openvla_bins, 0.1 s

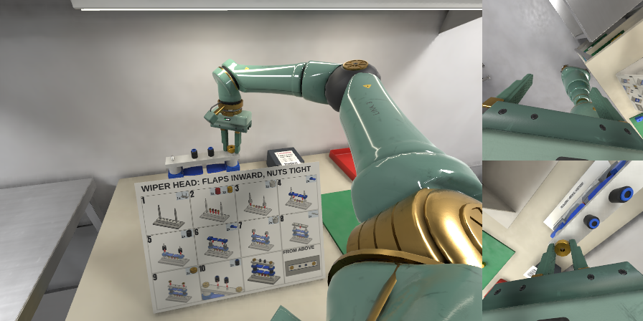R -29 -39 671, 0 82 58, -94 -21 29, 28. L -484 174 42, 0 81 58, 66 -44 61, 110. Base. Head -49 35. Camera 568, 0 -81 -58

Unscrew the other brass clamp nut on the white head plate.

128 128 128 128 110 115 0 128 128 128 128 128 128 255 128 128 128 128 128
